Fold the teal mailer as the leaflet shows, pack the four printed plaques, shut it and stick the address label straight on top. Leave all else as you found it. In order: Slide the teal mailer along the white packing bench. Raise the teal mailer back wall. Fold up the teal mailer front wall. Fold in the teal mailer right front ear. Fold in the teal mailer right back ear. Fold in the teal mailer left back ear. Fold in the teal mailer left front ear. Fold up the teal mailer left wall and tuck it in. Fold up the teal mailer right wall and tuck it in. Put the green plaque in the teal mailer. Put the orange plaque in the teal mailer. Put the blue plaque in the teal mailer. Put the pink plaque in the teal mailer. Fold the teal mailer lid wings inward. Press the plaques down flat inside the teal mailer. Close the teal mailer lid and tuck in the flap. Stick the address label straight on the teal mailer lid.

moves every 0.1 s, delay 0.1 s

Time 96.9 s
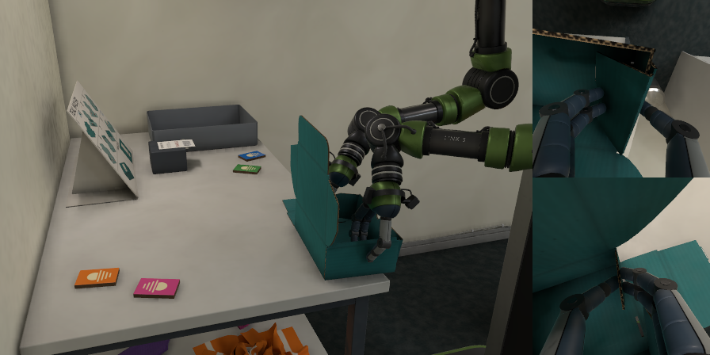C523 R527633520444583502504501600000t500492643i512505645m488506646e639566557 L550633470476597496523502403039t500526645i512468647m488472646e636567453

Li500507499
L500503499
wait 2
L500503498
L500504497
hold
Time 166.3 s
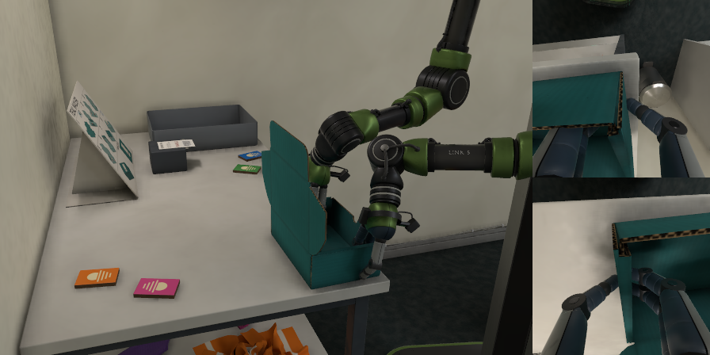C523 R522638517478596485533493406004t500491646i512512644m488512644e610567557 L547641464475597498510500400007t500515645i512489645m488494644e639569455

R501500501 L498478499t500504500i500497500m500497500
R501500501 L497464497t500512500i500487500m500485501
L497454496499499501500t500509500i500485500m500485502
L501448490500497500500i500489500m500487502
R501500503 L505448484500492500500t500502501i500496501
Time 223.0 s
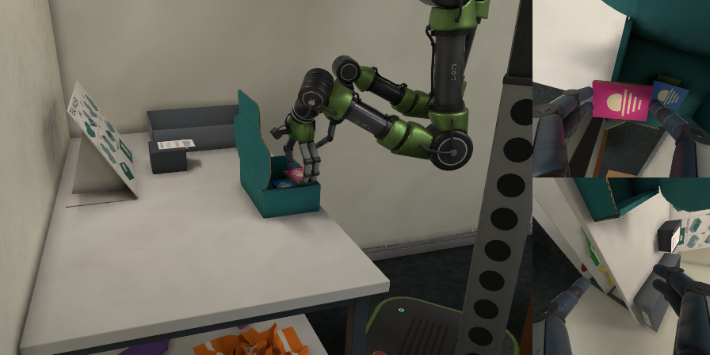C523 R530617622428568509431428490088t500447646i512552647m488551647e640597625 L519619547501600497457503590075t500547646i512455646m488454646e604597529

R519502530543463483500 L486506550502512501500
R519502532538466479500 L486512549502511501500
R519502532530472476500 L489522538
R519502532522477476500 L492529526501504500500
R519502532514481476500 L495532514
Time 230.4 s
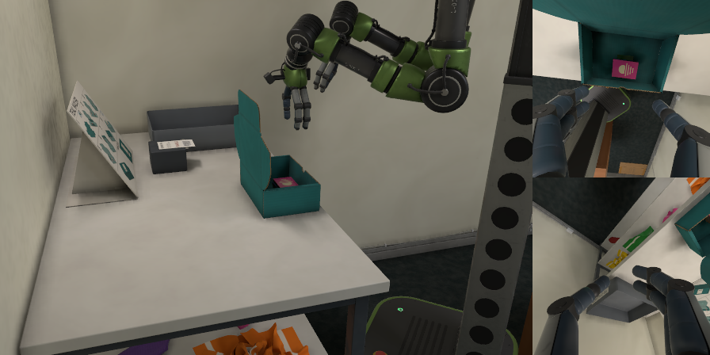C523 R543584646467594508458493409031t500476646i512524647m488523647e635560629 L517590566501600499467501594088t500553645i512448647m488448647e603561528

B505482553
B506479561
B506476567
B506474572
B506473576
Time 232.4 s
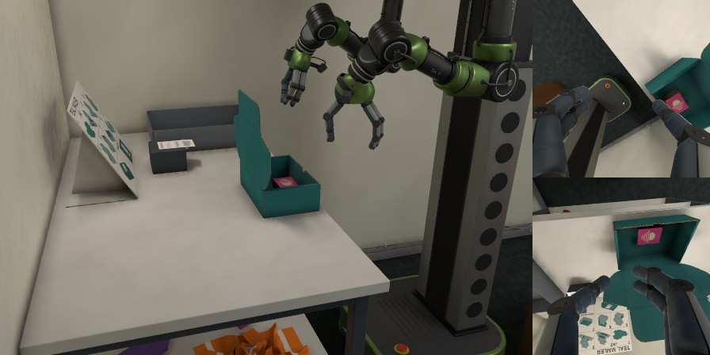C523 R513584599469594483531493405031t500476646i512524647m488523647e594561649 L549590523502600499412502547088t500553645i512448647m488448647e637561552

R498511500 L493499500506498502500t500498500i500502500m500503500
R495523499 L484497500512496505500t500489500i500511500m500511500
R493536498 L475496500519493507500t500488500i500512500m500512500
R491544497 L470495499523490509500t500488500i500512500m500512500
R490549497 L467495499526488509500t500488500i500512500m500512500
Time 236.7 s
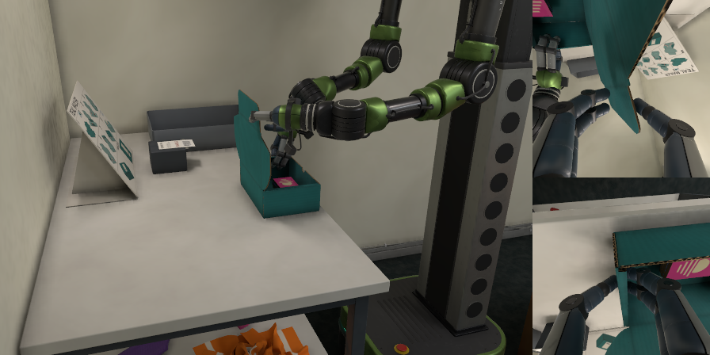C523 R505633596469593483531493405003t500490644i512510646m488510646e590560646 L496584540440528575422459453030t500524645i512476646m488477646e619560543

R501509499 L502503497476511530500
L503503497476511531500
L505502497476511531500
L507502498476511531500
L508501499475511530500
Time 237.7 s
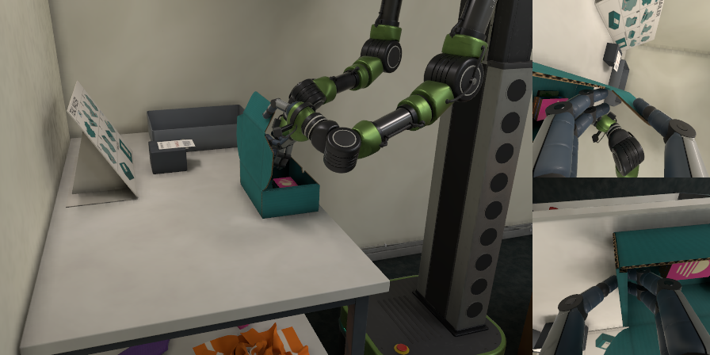C523 R505633596469593483531493405003t500490644i512510646m488509646e590560645 L502587539440530574485405527033t500526646i512474647m488477646e607556534

L514511500466504499500
L513514501467499489500t500496499
L510516501471493481500t500496499i500502500
L507516500476489477500t500491498i500501500m500503500
L504515499482489480500t500486496i500503499m500506498
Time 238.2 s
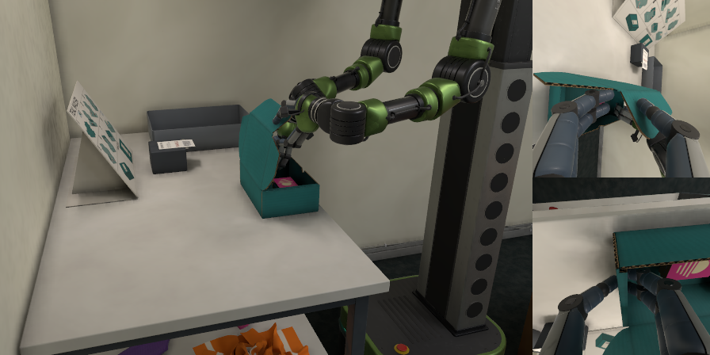C523 R505633596468593483531493405003t500490644i512510646m488509646e589560645 L507592539446565554479428566034t500532646i512483645m488477646e616559540

L501513499488492485500t500479494i500505498m500510497
L499512498492495491500t500477494i500505498m500509497
Lt500482496i500501499m500503499
Lt500488498i500498500m500496501
Lt500489499i500497501m500494502
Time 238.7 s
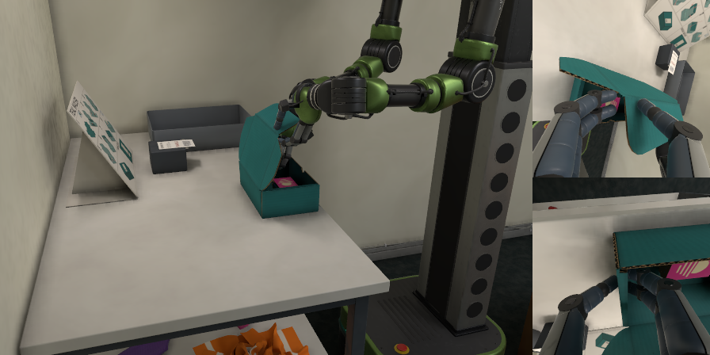C523 R505633596468593483531493405003t500490644i512510646m488510646e589560645 L509593539453578542463440571028t500531645i512485645m488487644e618560542

hold
hold
hold
hold
hold
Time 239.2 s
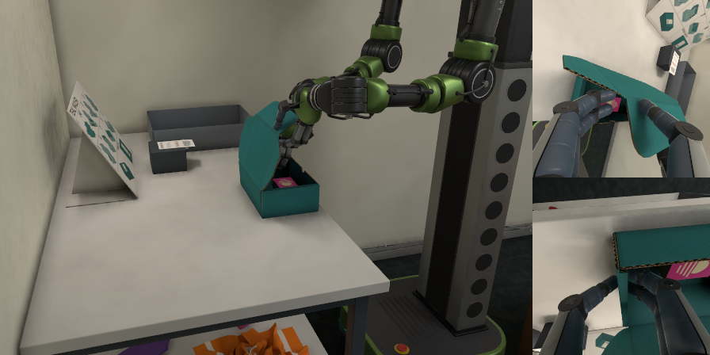C523 R505633596468593483531493405003t500490644i512510646m488509646e589560645 L509593539453578541463440571033t500533646i512484645m488481645e618560542

hold
hold
hold
hold
hold
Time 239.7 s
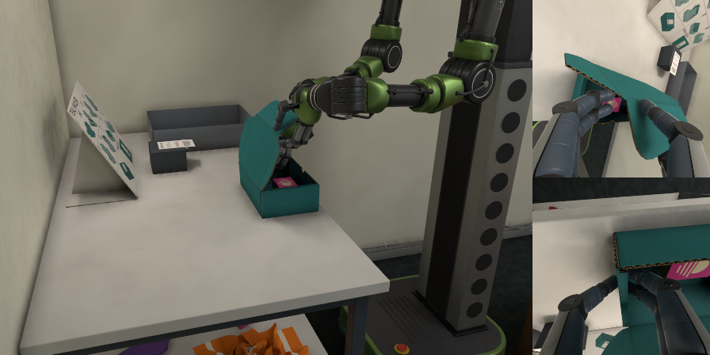C523 R505633596468593483531493405003t500490644i512510646m488509646e589560645 L509593538453578541463441571034t500533646i512483645m488481645e618560542

hold
L498505499499500499500
L499502500500500499500t500486498i500501500m500501500
L499498501503501500500
L499495502506503501500t500486497i500504499m500502499
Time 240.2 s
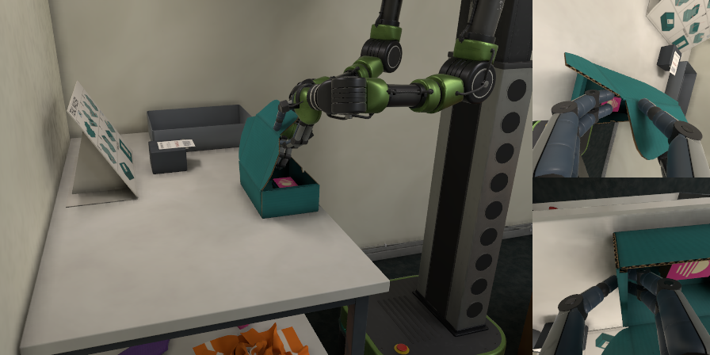C523 R505633596468593483531493405003t500490644i512510646m488510646e590560645 L509593539453578542463440571032t500531646i512481646m488482645e618560542

L497493502514506502500t500487497i500507498m500502499
L494492502522510502500i500510497m500503499
L492491502529512503500t500489497i500510498
L491491503532513503500t500489497i500511497m500504499
L491492504533514504500t500493498i500509498m500501500
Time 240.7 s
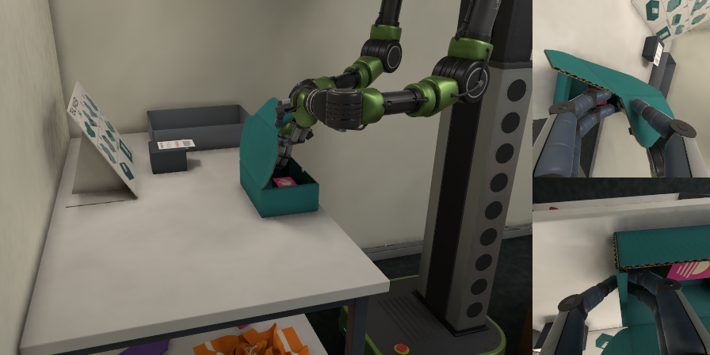C523 R505633596469593483531493405003t500490644i512510646m488509646e590560645 L507590540458562566471421555022t500521644i512479646m488485644e608557535

L491493504532514504500t500498500i500506499m500499501
L493494503525512507500t500501501i500504500m500496502
L496496503517508510500t500503501i500503500
L500499503504503514500t500501501i500503500m500498501
L504502503494499518500t500501501
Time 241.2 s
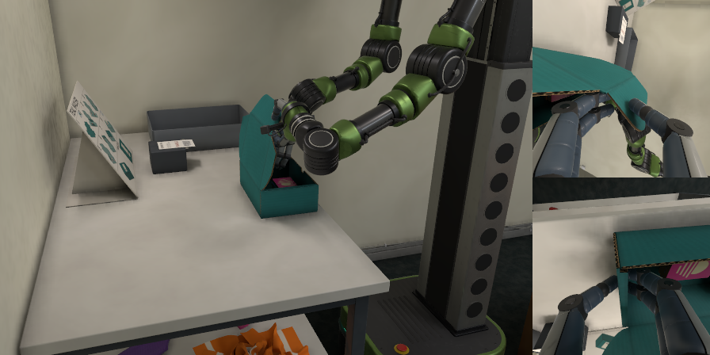C523 R505633596469593483531493405003t500490644i512510646m488509646e590560646 L505587542467528590487404524021t500520644i512481647m488483646e592549526

L506503503485497520500i500502499
L507504502481497521500m500499500
L506504501479497521500i500502499
L505505501478498521500t500501500
L504506501480498522500
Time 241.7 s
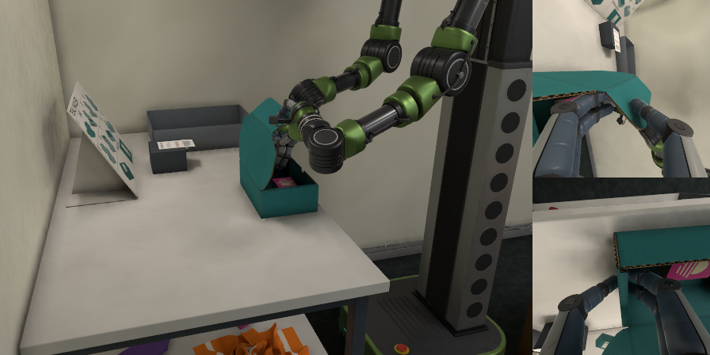C523 R505633596469593483531493405003t500490644i512510646m488509646e590560645 L507588542454535582513412545024t500521645i512479647m488482646e600553530

L504507501482498523500
L503508501483498524500i500502500
L503509502484499525500
L502512502484498522500
L501515501485497518500
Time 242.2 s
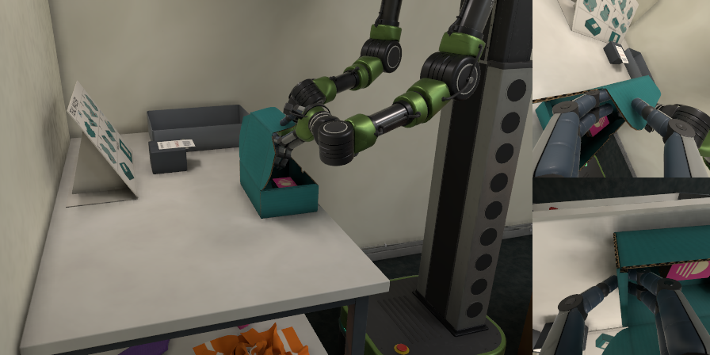C523 R505633596469593483531493405003t500490644i512510646m488509646e590560645 L508591542439536571538435566024t500523645i512482647m488482646e606556534

L500517499489495510500
L499518497494492502500
L497519496499489495500
L497518496503488492500
L497514497503489492500
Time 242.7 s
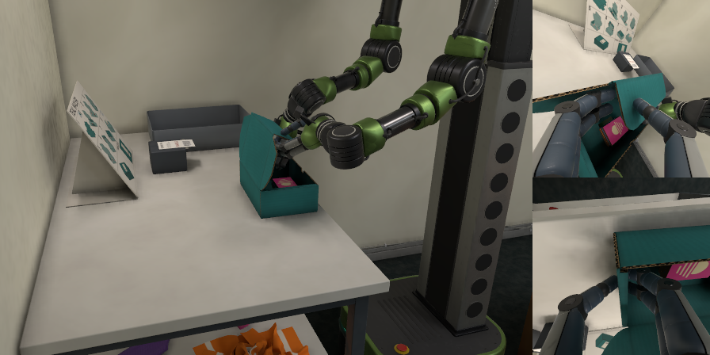C523 R505633596468593483531493405003t500490644i512510646m488509646e590560645 L508598541429537560536446576026t500526646i512483647m488482646e611558537

L498510499503492494500
Lt500497500i500495500m500495501
L499504500
Lt500496499i500496500
L499502500500499499500
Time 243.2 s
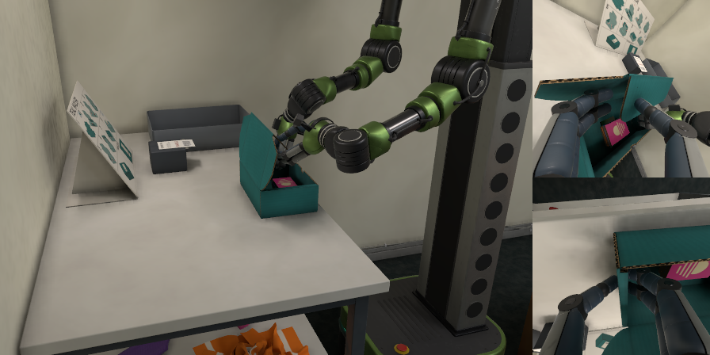C523 R505633596468593483531493405003t500490644i512510646m488509646e590560645 L507601540426540555526442577031t500527646i512478647m488478647e612558538

Lt500495499
Lt500494499
R500500500500500500500 L500500500500500500500
Lt500494499
hold
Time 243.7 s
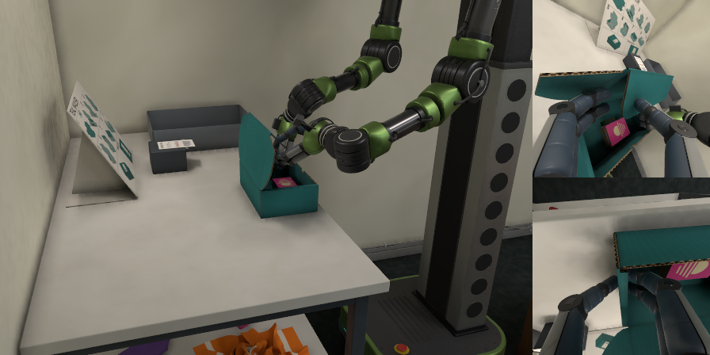C523 R505633596469593483531493405003t500490644i512510646m488509646e590560645 L507601540426540554526443578031t500526646i512477647m488477647e613559538

Lt500494499
hold
hold
R502505501 L500502501t500496499
R503509501 L500504501501499498500
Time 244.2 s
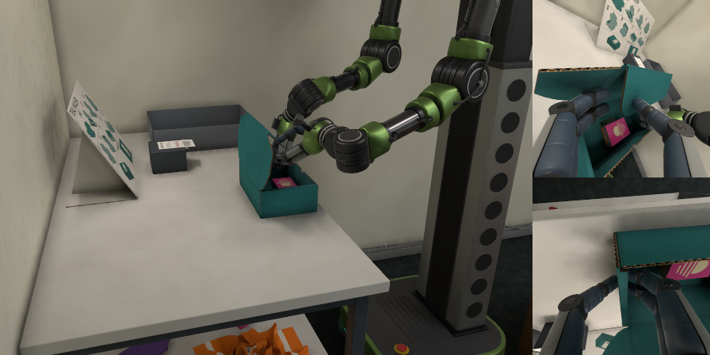C523 R505633596468593483531493405003t500490644i512510646m488509646e590560645 L507600540426539554526443578029t500523646i512477647m488477647e613558538

R503511501500499499500
hold
R503510502 L500503501500500498500t500497499
hold
R503510502501500499500 L499502500t500498499
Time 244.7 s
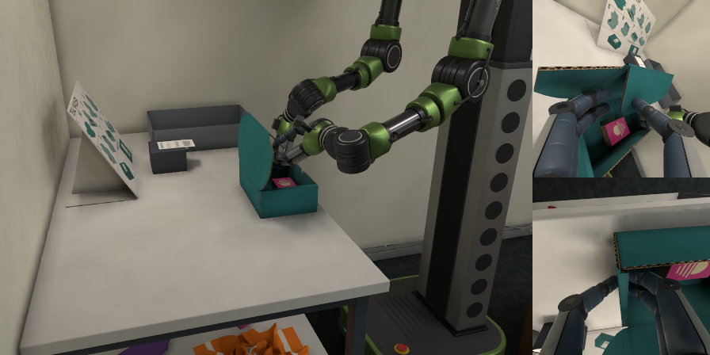C523 R505633596468593482532493405003t500490644i512510646m488509646e590560645 L507601540426540554525442578028t500523645i512477647m488477647e613558538

hold
Lt500498499
L501499500t500498499
L504492497
L510485493
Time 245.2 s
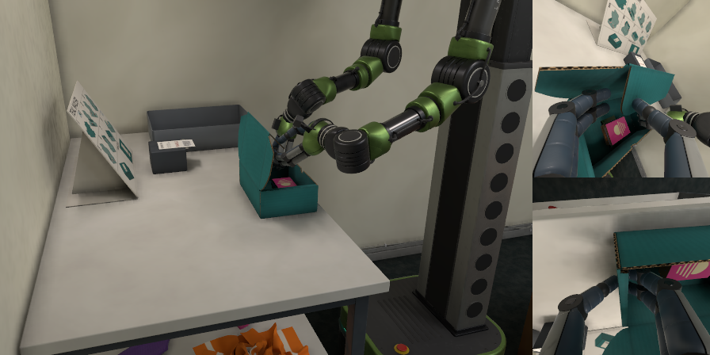C523 R505633596468593483532493405003t500490644i512510646m488509646e590560645 L508601540426541554525442578029t500524645i512477647m488477647e613559538

L517479484t500498500
L522478475500500500500
L526481465499502501500t500499500
L527487460494503503500
L523493459484504508500t500501501
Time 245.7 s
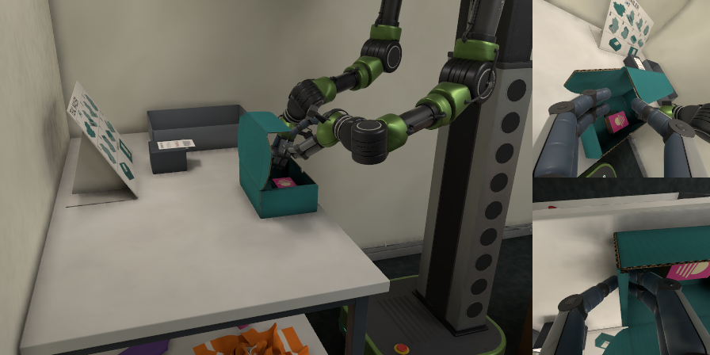C523 R505633596468593483532493405003t500490644i512510646m488509646e590560645 L517593528427541554527444579028t500522645i512477647m488477647e617559538

L517497462473504513500
L512500465462505518500
L509502467454508521500t500501500
L506503469448514523500
L502504471445521523500
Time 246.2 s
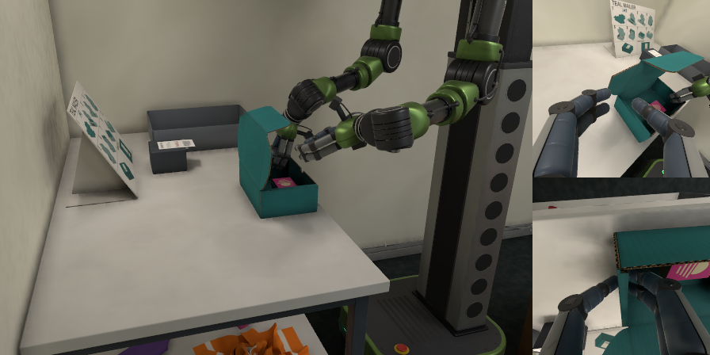C523 R505633596468593483532493405003t500490644i512510646m488509646e590560645 L522593512419545537543502590030t500524646i512477647m488477647e619559537

L495506475447531523500
L487508480452539521500
L479510485460547517500
L476511489470549512500
L477509492482545506500
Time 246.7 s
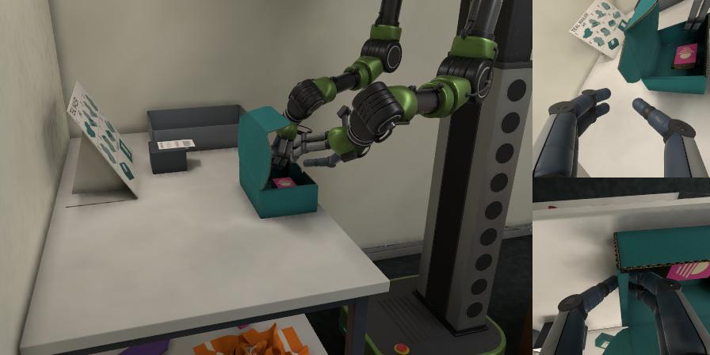C523 R505633596468593483532493405003t500490644i512510646m488509646e590560645 L516597504429548551568566532030t500524646i512477647m488477647e607555527

L481508494492538501500
L484506495498533497500
L484506495498531499500
L480507494491532508500
L477509494484534519500
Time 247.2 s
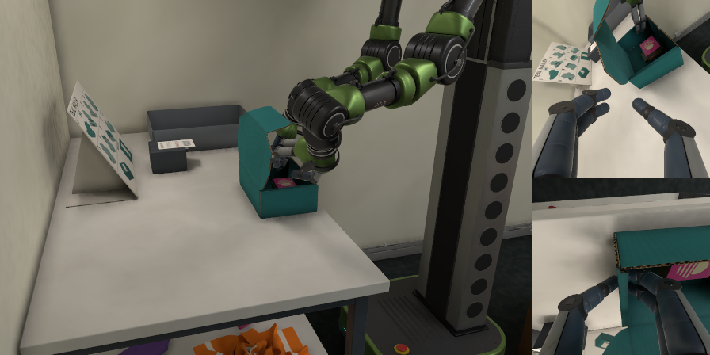C523 R505633596468593483532493405003t500490644i512510646m488509646e590560645 L509600501462552576571569488030t500524646i512477647m488477647e584539512

L475511494479536526500
L475511494479535527500
L477509494481531525500
L482508495484525520500
L489504497490515513500
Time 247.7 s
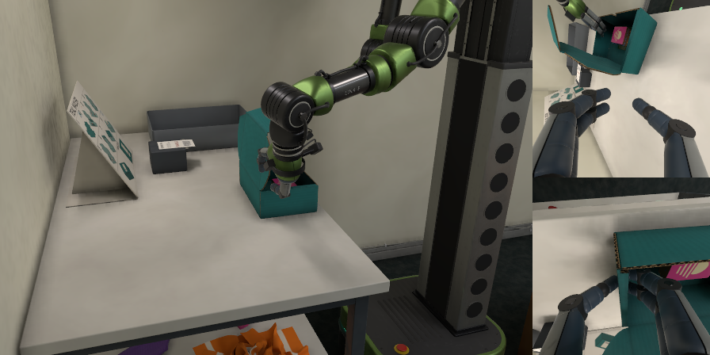C523 R505633596468593483532493405003t500490644i512510646m488509646e590560646 L499605498479562576525578443030t500524646i512477647m488477647e576533512

L495502499
hold
hold
hold
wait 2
L500500501
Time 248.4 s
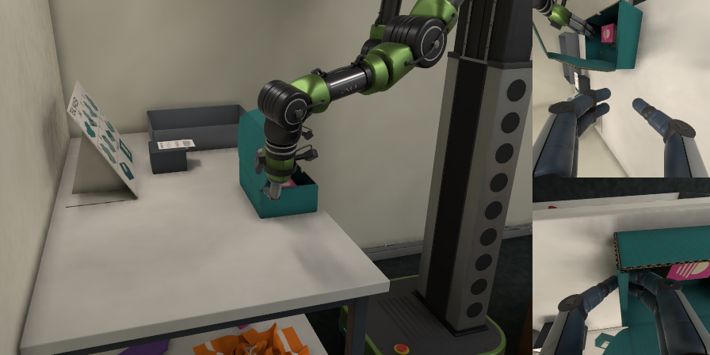C523 R505633596468593483532493405003t500490644i512510646m488509646e590560646 L498606498480564574518577438030t500524646i512477647m488477647e576534513

L499500501
hold
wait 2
L497503510
L494506521
L491510533
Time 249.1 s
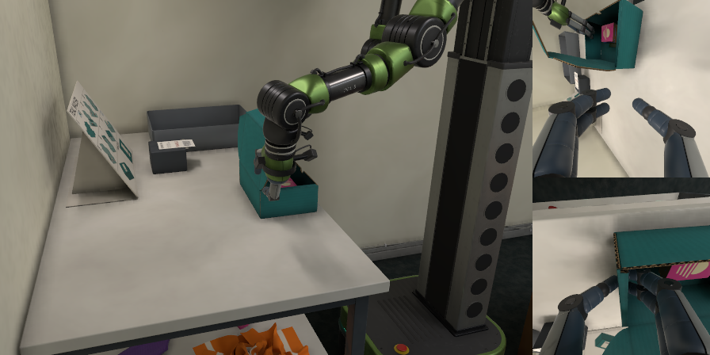C523 R505633596468593483532493405003t500490644i512510646m488509646e590560646 L497606499480564574518577439030t500524646i512477647m488477647e575534514

L492512539500499500500
L499513538500498500500
L510512531500496500500
L520510522500494500500
L528509516501491500500
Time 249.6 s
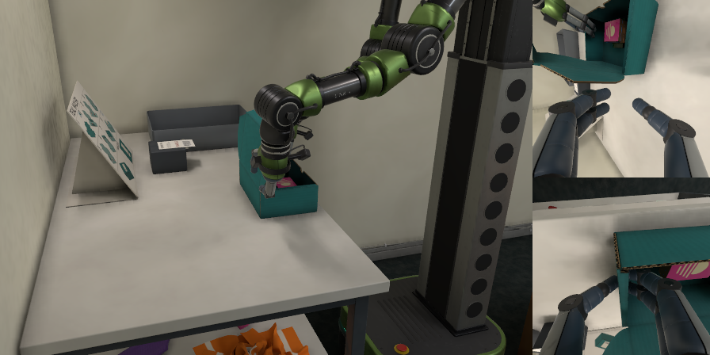C523 R505633596468593483532493405003t500490644i512510646m488509646e590560646 L497611514478564573520577439030t500524646i512477647m488477647e582542523

L530508516502489501500
L530508518503486502500
L525507523504484502500i500499500
L520505528505483502500
L512502532506482503500
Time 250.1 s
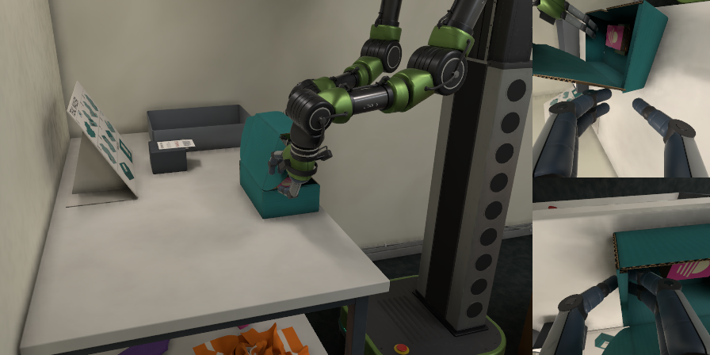C523 R505633595468593483532493405003t500490644i512510645m488510646e590560646 L508614521462561569530579446029t500524646i512479646m488477647e601554533

L505499535506482504500i500497501
L499497536506482504500
L495496536505482504500
L494496536504484504500
L495497533504487503500i500501500
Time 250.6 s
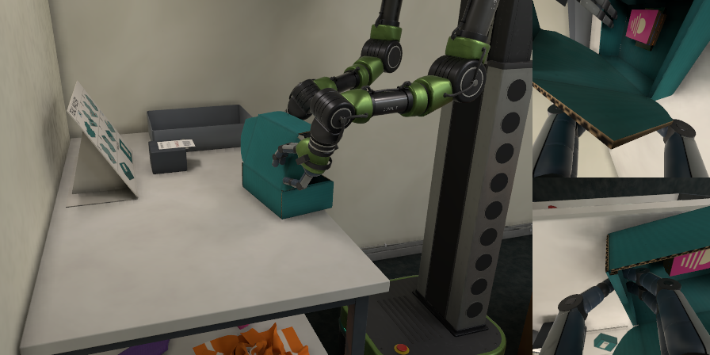C523 R505633596468593483533493406003t500490644i512508645m488512646e590560646 L509613534442554560538584461030t500524645i512476647m488477647e614559542

L497498524
L499500511502498500500
L503503491499506498500
L508506473498513497500
L516506460497517496500
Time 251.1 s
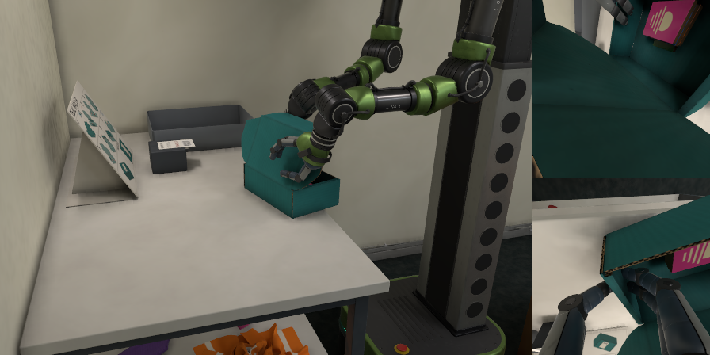C523 R505633596468593482533493406003t500490644i512508644m488513646e590560646 L508613539439553559538585463029t500524645i512477647m488477647e615559542

L523503455496516496500
L532499458496511497500
L538496465495507498500
L534496478489504498500
L526498493481504498500
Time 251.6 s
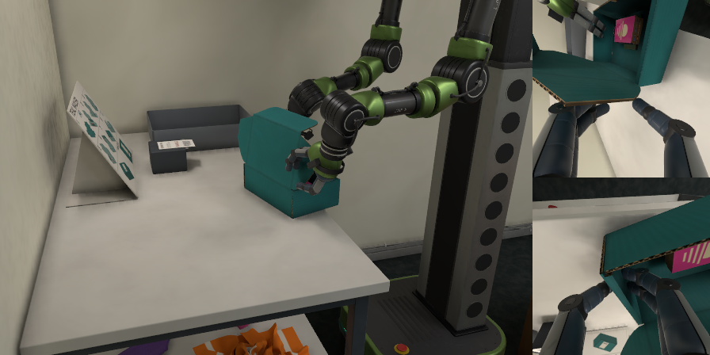C523 R505633596468593482533493406003t500490644i512507644m488513646e590560646 L521613521453559565534581452030t500524646i512477647m488477647e615559539

L515502507472505497500
L507504517467507496500
L502505522463507496500
L500506524462507496500
L499507526462507497500
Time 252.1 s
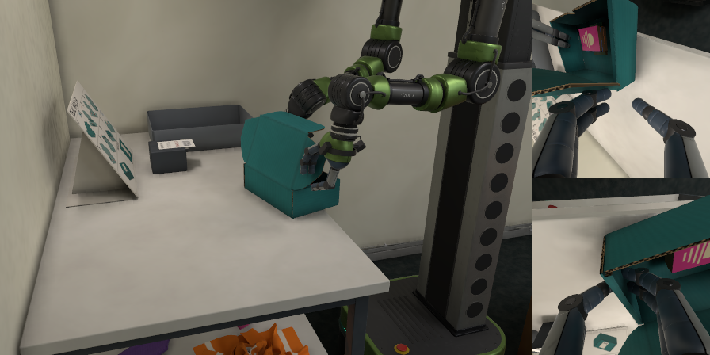C523 R505633596468593482533494406003t500490644i512507644m488513646e590560646 L526615524460584537532550420028t500524646i512480646m488477647e624561547

L497509528465507497500i500495501
L491513533471506497500i500492502
L485519536478505498500i500487503
L483529533486503499500i500486502
L487536524i500487502
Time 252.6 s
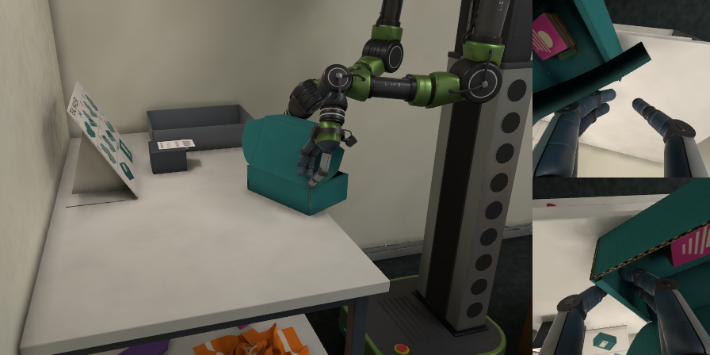C523 R505634596468593481534493406005t500488645i512504644m488515647e591560647 L523618534466594501526511404027t500524646i512483646m488477647e623560549

L492545518i500486502
R498501500501500499500 L497501498498499500500i500483502
L497501499i500482502
Li500481502
Li500486501
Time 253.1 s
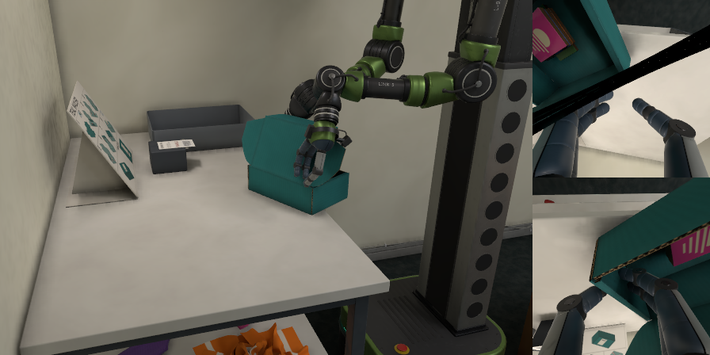C523 R505633597467592480536493407005t500488645i512504644m488514647e592560648 L522618534467594503524511404030t500524646i512477647m488477647e622561549

hold
hold
R500502500499502500500 L501502503i500491501
L500498502i500492501
L499493501
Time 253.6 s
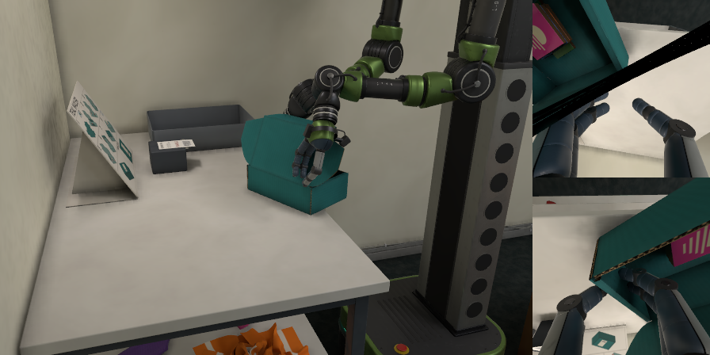C523 R505633597468593480536493407005t500488645i512504644m488514647e592560648 L522618534466594501525510404032t500524646i512473647m488477647e622561549

L499487498i500494500
L501483495i500497500
L507481489i500501500
L515480483i500503500
L524480476i500504499
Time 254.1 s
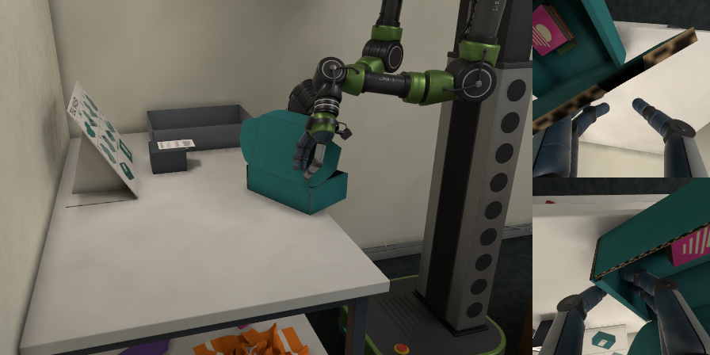C523 R504633597467592480536493407005t500488645i512504644m488514647e592560647 L523611531466594501524510404033t500524646i512470648m488477647e624561549

L532482471i500505499
L539486469500500500500i500505499
L544491470i500504499
L547497476501497500500i500504500
L549502485503493499500i500503500
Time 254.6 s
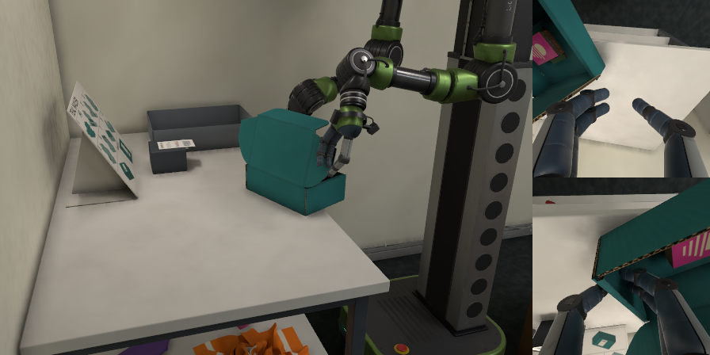C523 R504633597467592480535493407004t500488645i512505644m488514647e592560647 L539606518466594502525511404030t500524646i512476646m488477647e638561551

L547506500507485499500i500501500
Rt500529483i500480489 L544508514511477498500
L542510525514471498500
L540511531516468499500
L538511534517466500500
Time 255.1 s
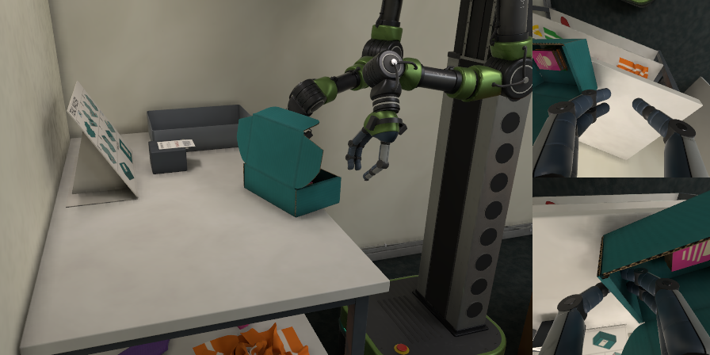C523 R504633597467592480535493407004t500488644i512506644m488513647e591560647 L558609523466594506555525420030t500524646i512478646m488477647e652559554

L533512537517466502500
L524513542517466503500
L515514546516466505500
L507514550516466507500
L503514552515466509500
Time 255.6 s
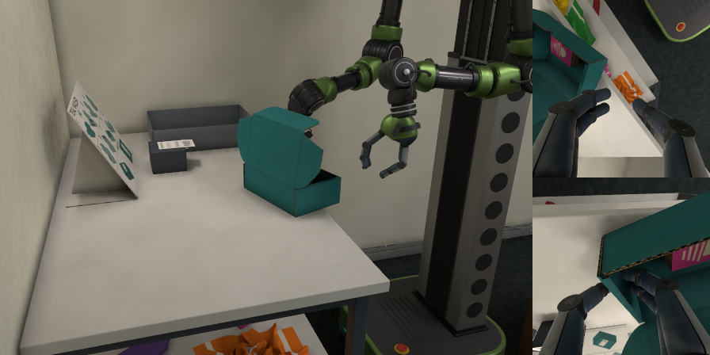C523 R504633597467592480535493407004t500488644i512506644m488513647e591560647 L568615541456590508583544465030t500524646i512478646m488477647e663555553

L501515552515466511500
L497515550514466512500
L490516546513466513500
L480517541511466514500
L470518535509467515500
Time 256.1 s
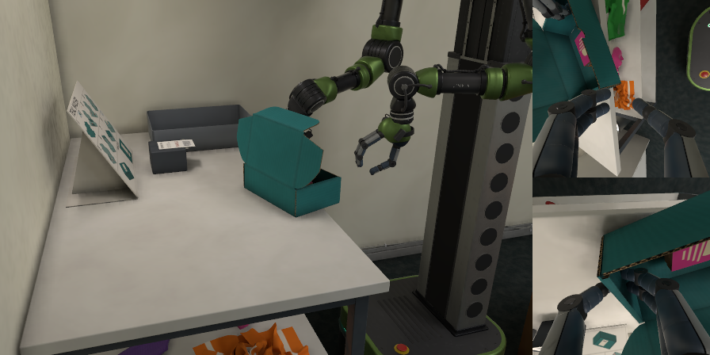C523 R504633597467592480535493407004t500488644i512506644m488513647e591560647 L565621561439580496578560517030t500524646i512478646m488477647e668553541

L463518531508468516500
L464516527507471515500
Rt500529484i500479488 L469513523506476512500
L480508516504485508500
hold
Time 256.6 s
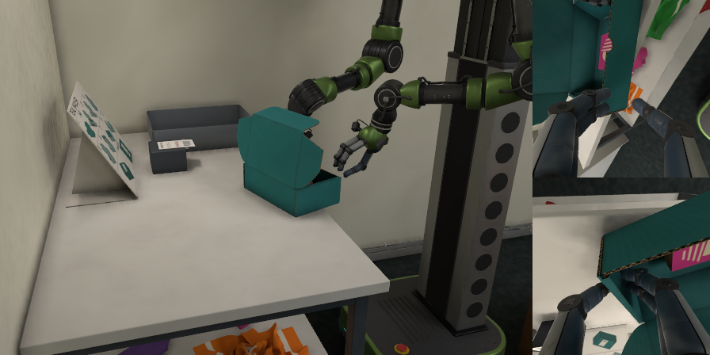C523 R504633597467592480535493407004t500488644i512506644m488513647e591560647 L551627571431568476552570549030t500524646i512478646m488477647e655557537

L497501503501498502500
hold
hold
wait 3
L501500499
hold
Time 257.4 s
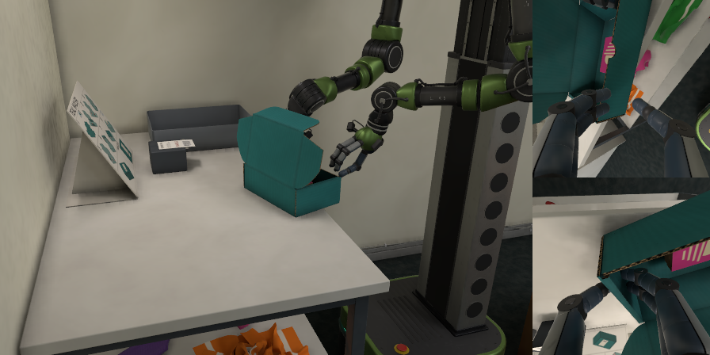C523 R504633597467592480535493407004t500488644i512506644m488513647e591560647 L550628572430567476550570551030t500524646i512478646m488477647e654557537

hold
hold
R501501500 L496500494500503500500
L492500488500507500500
L487500481500510500500
R501500500 L484499478499512500500
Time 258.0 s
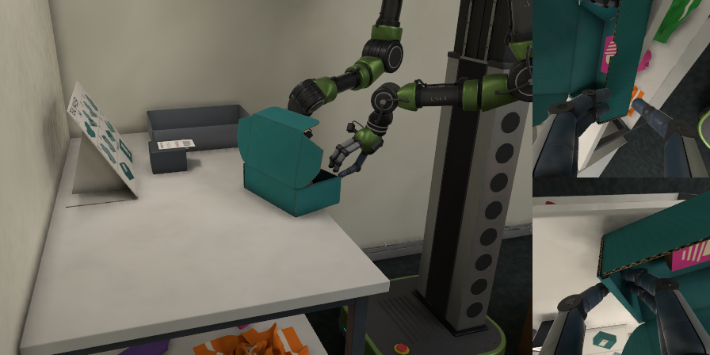C523 R504633597467592481535493407004t500488645i512506644m488513647e591560647 L549628569429567479553570548030t500524646i512478646m488477647e656557539

L482499478499512500500
R500500500t500528484i500477487m500476488 L481499479500512500500
L481499480500511500500
R499500500 L482499482500512500500
R499500500 L482499483499512500500
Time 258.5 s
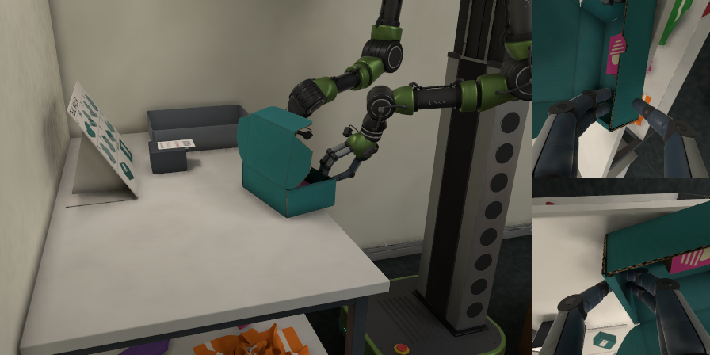C523 R504633597468593481534492406004t500489644i512507644m488512647e591560647 L540628560427568492560570538030t500524646i512478646m488477647e653558547

R498500500 L482499484499512500500
L481499485499512500500
R499500500 L482499486500511500500
R499500500i500475485m500478489 L483499488500510500500t500499500
L485500490500509500500
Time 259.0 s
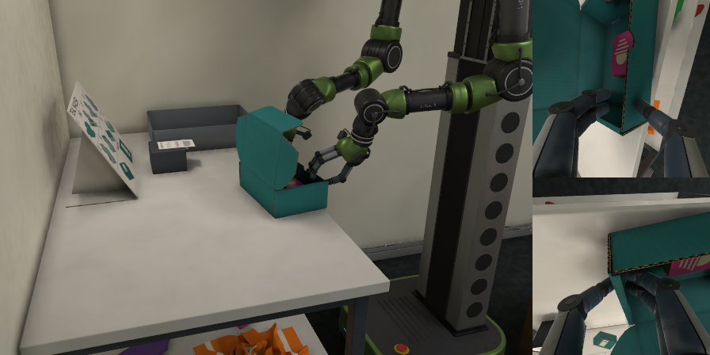C523 R503633596467593481534492406003t500489644i512508645m488510646e590560646 L532628554427568505566570526030t500525646i512478646m488477647e645560550

L488500492500507500500
R500500500t500527485i500473484m500480490 L490499494499506500500
L494499496
Lt500498499
hold
